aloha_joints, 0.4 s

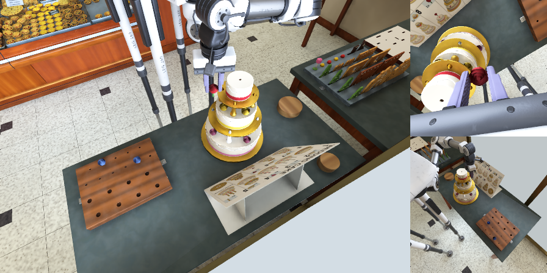R joints -32 106 62 126 60 101 -64, 508 -193 386, 0 0 -100, -60 -80 0, 29. Torso joints 686. Base. Camera 844 -515 825, -42 35 -84, 67 74 -3
[-0.563, 1.844, 1.085, 2.205, 1.050, 1.771, -1.125, 0.26, 0.686, 0.000, 0.000, 0.000]

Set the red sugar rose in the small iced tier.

[-0.876, 1.879, 0.948, 2.212, 0.927, 1.840, -0.885, 0.24, 0.686, 0.000, 0.000, 0.000]
